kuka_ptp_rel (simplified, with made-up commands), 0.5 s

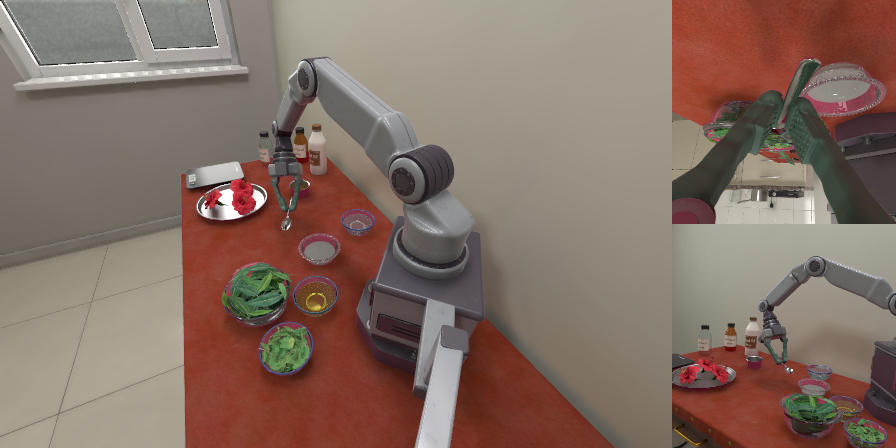R joints 32 66 70 17 75 33, 382 -170 871, -26 49 -83, -95 -30 12, 5. Camera 30 380 1318, 28 -73 -62, -94 -35 0

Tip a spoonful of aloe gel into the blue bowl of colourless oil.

PTP_REL {A1 -5.80, A2 -12.40, A3 17.99, A4 -14.67, A5 -14.13, A6 14.53}
GRIP(2.2)
